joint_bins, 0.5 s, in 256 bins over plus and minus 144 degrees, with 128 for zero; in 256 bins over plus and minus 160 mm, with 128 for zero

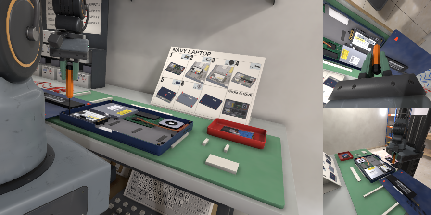R joints -45 15 120 0 45 -7, 328 271 149, 0 0 -100, -79 61 0, 18. Torso joints 540. Base. Camera -6 -317 257, 78 57 -27, 62 -78 12

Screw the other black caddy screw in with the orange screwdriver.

129 128 128 128 128 184 23 128 128 128 128
